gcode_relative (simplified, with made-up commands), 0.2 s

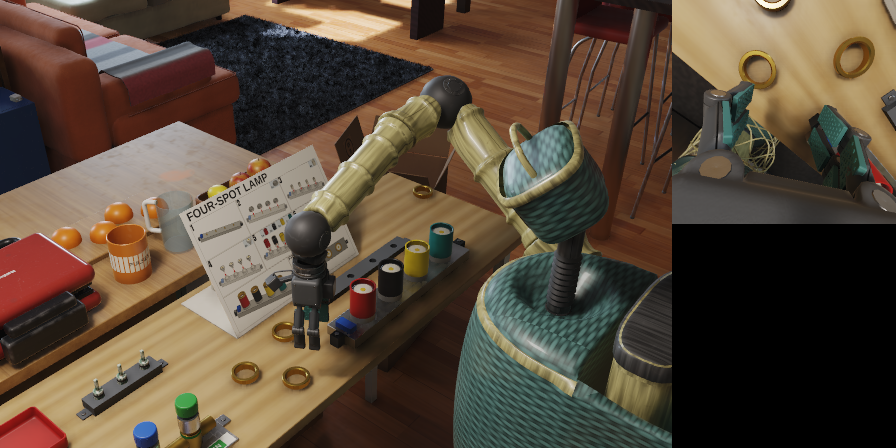R 494 131 104, 0 -2 -100, 49 -87 1, 76. Base. Camera -328 1010 1120, 55 -64 -54, -76 -65 -1

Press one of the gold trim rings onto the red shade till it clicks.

G91 G1 X-1.3 Y32.1 Z-20.5 A0.2 B0.2 C2.0 S75.7
